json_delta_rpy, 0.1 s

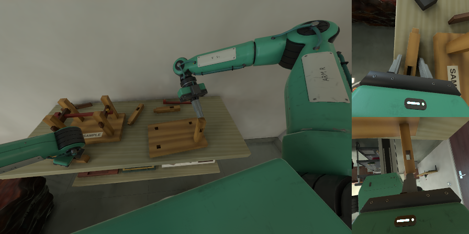R 414 -214 195, -82 -8 -56, 11 -99 -1, 0. L 482 376 18, 19 54 -82, 94 -33 0, 47. Base. Camera 129 -22 544, 64 -20 -74, -30 -96 0

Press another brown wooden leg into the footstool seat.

{"left": {"position": {"x": 0.3, "y": -0.1, "z": -0.2}, "grip": 0.06}}
